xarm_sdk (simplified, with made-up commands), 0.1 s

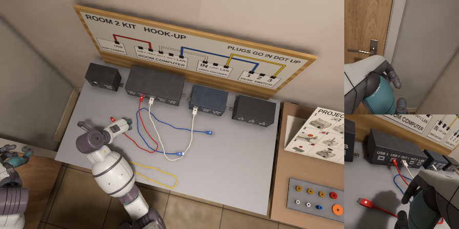R 567 -254 49, 5 2 -100, 19 -98 -1, 8, tips 24 38 133, 26 79 135, 9 54 93. L 607 105 274, 61 -38 -69, -53 -85 0, 14, tips 24 -34 134, 26 -82 136, 9 -55 93. Base. Camera 244 -382 1160, 25 -12 -96, -42 -91 0
right.set_servo_cartesian([567.5, -254.1, 49.0, -179.5, -2.9, 10.9])
right.set_gripper_position(56)
right.move_thumb(24.0, 38.4, 133.2)
right.move_index(26.1, 78.7, 135.3)
right.move_middle(8.6, 54.5, 93.0)
left.set_servo_cartesian([606.7, 105.0, 273.5, 179.7, -46.1, -31.7])
left.set_gripper_position(100)
left.move_thumb(24.2, -33.8, 133.6)
left.move_index(26.1, -81.9, 135.5)
left.move_middle(8.7, -54.5, 93.1)
base.move(0.0, 0.0, 0.0)

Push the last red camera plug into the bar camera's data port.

right.set_servo_cartesian([595.6, -245.2, 32.2, -179.9, -2.9, 12.4])
right.set_gripper_position(53)
right.move_thumb(24.1, 38.3, 133.1)
right.move_index(25.7, 78.7, 135.2)
right.move_middle(8.6, 54.5, 92.5)
left.set_servo_cartesian([606.9, 105.1, 273.4, 179.7, -46.1, -31.7])
left.set_gripper_position(96)
left.move_thumb(24.1, -33.2, 132.7)
left.move_middle(8.6, -54.7, 93.0)
base.move(0.2, -0.1, 0.0)
